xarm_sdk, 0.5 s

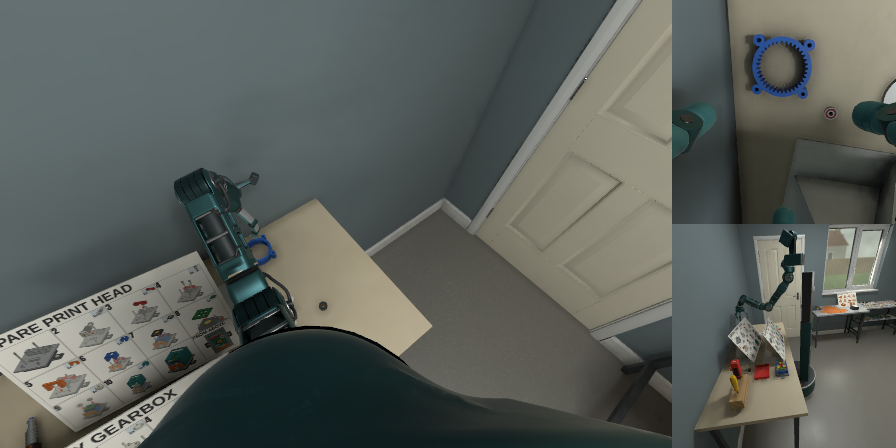R 593 141 206, 3 1 -100, -100 9 -3, 104, tips 0 -60 152, 52 30 152, -52 30 152. Base. Camera 100 -17 856, 55 -13 -82, -23 -97 0
arm.set_servo_cartesian([592.9, 140.9, 205.5, -178.1, 0.6, -94.9])
arm.set_gripper_position(596)
arm.move_thumb(0.0, -60.0, 152.4)
arm.move_index(52.1, 30.1, 152.3)
arm.move_middle(-52.1, 30.1, 152.3)
base.move(0.0, 0.0, 0.0)

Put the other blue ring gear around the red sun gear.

arm.set_servo_cartesian([611.6, 115.7, 151.3, -179.7, -0.1, -100.2])
arm.set_gripper_position(599)
arm.move_thumb(0.0, -60.2, 152.4)
arm.move_index(52.2, 30.6, 152.3)
arm.move_middle(-52.1, 30.6, 152.3)
